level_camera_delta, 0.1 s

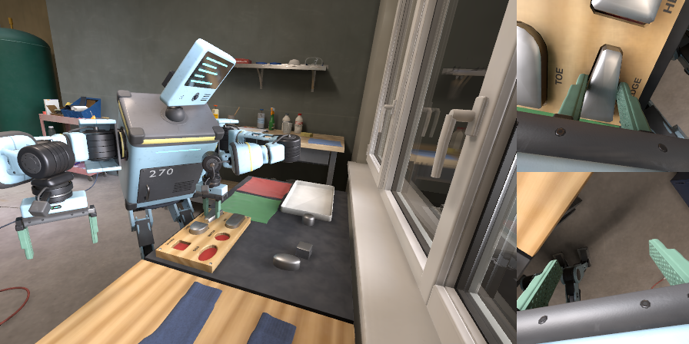R -436 365 504, 0 100 0, -80 0 -60, 110. L -151 447 864, 2 100 0, -95 2 31, 37. Base. Camera 488, 2 30 96, 100 -7 0

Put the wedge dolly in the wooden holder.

R500500500 L500501501500500500463 B500500500
